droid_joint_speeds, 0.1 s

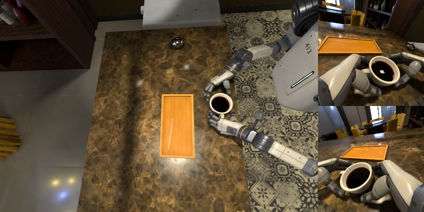R joints -27 15 -14 131 -144 49 -153, 301 -2 930, -2 75 -66, 100 3 0, 86, tips 15 -3 124, 21 97 126, 4 97 125, -12 98 122, -28 98 105. L joints -35 39 -7 134 45 -34 40, 293 77 935, 2 -75 -66, -100 -4 1, 86, tips 15 4 125, 21 -97 125, 4 -97 125, -12 -98 122, -28 -99 105. Torso joints 660. Camera 503 318 1739, 11 -33 -94, -99 -3 -10

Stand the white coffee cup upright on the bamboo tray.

[0.00, 0.00, 0.00, 0.00, 0.00, 0.00, 0.00, 0.11, 0.000, 0.000, 0.000, 0.000, 0.000, 0.000, 0.000, 0.000, 0.000, 0.000, 0.000, 0.000, 0.000, 0.000, 0.000, 0.00, 0.00, 0.00, 0.00, 0.00, 0.00, 0.00, 0.10, 0.000, 0.000, 0.000, 0.000, 0.000, 0.000, 0.000, 0.000, 0.000, 0.000, 0.000, 0.000, 0.000, 0.000, 0.000, 0.000]
